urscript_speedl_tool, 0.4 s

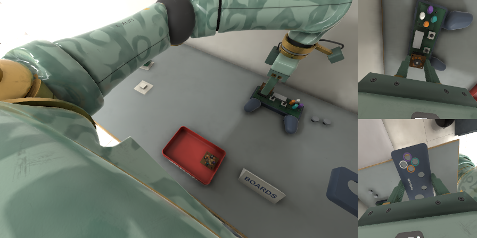R 343 292 3, -1 100 0, -61 -1 -79, 65. L 280 349 336, 1 100 0, -58 1 -81, 36. Base. Head 42 58. Camera 398, 0 85 53, 100 0 0

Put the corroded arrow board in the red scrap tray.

speedl(in_tool([0.000, 0.000, 0.000, 0.00, 0.00, 0.00]), a=5) # right
rq_move(128) # right
speedl(in_tool([-0.043, 0.175, -0.042, -0.02, -0.12, 0.00]), a=5) # left
rq_move(179) # left
set_base([0.000, 0.000, 0.000])
set_head([0.00, 0.00])
